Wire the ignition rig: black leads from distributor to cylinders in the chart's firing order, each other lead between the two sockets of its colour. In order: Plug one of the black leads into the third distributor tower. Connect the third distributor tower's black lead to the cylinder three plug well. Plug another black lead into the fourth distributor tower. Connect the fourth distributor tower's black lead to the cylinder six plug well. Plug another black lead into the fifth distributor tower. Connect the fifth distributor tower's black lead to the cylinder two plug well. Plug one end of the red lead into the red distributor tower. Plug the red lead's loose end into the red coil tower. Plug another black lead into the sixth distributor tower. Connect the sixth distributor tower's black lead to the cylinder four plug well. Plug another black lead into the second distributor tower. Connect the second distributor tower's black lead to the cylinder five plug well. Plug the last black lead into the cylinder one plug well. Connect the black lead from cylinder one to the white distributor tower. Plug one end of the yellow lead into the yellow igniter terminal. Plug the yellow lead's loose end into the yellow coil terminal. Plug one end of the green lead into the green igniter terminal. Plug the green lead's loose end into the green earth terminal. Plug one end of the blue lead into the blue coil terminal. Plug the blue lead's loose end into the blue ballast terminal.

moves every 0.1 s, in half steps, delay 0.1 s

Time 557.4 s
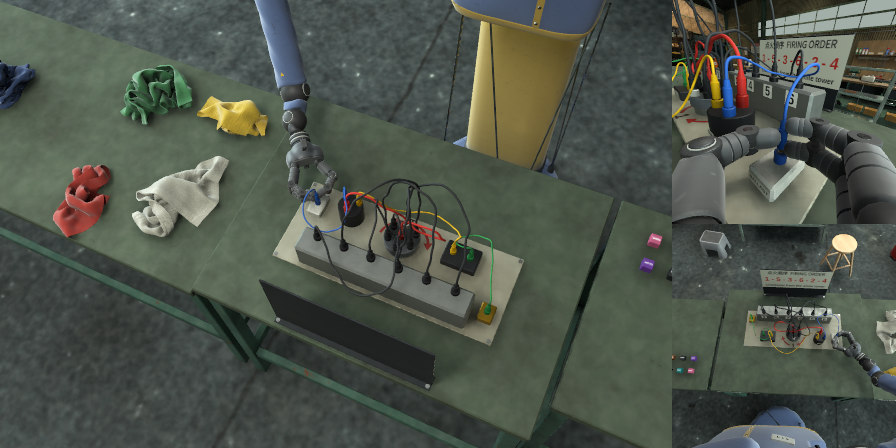C562 R450919495526512404404496473004t500485658i515511660m485511661e419819643

R503496501
hold
hold
Rt500509495m500492495
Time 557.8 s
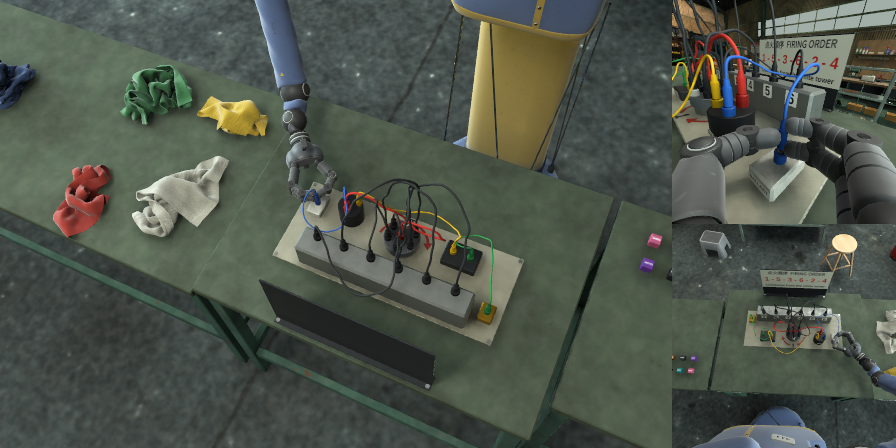C562 R450919495526512404404496473004t500485658i515511660m485511661e419819644

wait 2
Ri500493496
Rt500506497i500497498m500496497
Rt500500499i500503499m500502499
Rt500497500i500506500m500506499
Ri500506500
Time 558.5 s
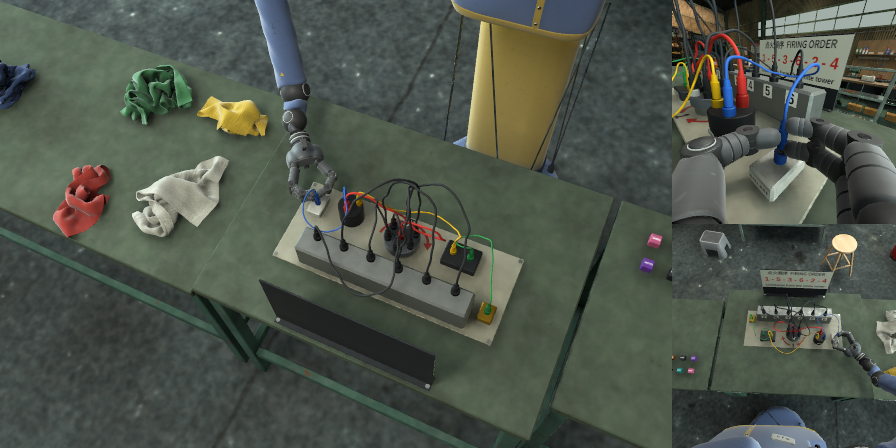C562 R450919495526512404404496473005t500485658i515512660m485512660e419819644

Rm500505500
Rm500502500
Ri500500501
Ri500499500
R504496500
R504492498
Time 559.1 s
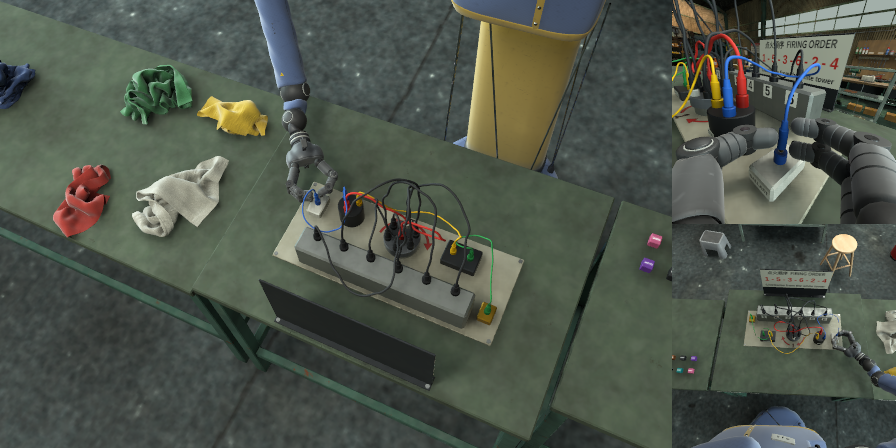C562 R450919495526512404404496473013t500482658i515517660m485517660e419819644

R503488497
R505488496
R505488496t500503499i500497499m500498500
R505488496t500501500i500499500m500500501
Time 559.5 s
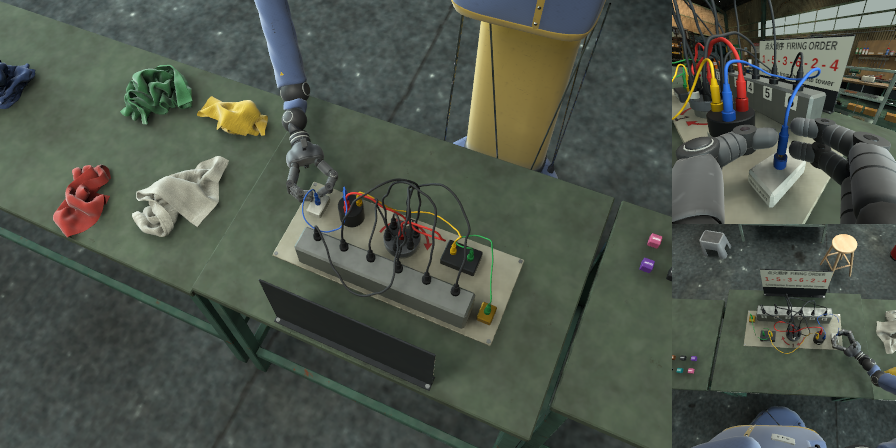C562 R451917494526512404404496473013t500482658i515516660m485517660e419818644

R503492497t500504498i500497498m500497499
Rt500501500i500499500m500499500
Rt500503499i500497499m500497499
Rt500506497i500495498m500494497
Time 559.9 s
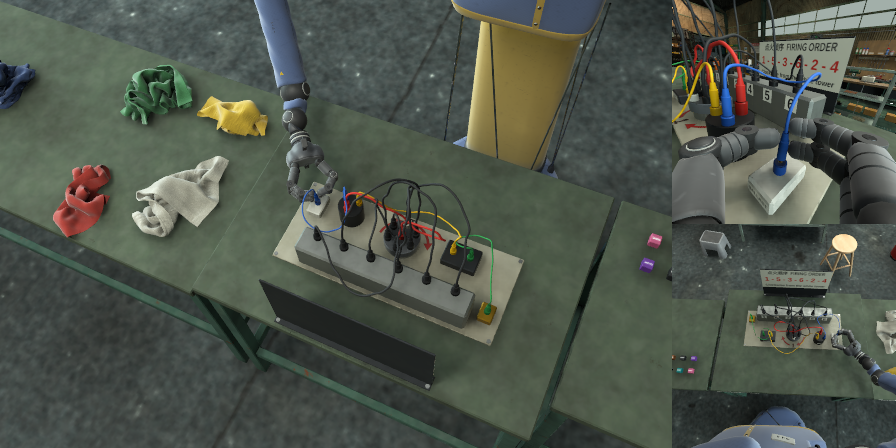C562 R451916493526512404404496473008t500484658i515514659m485516660e419818644

Rt500512493i500490495m500489495
Rt500517490i500486493m500485492
Rt500516490
Ri500488494
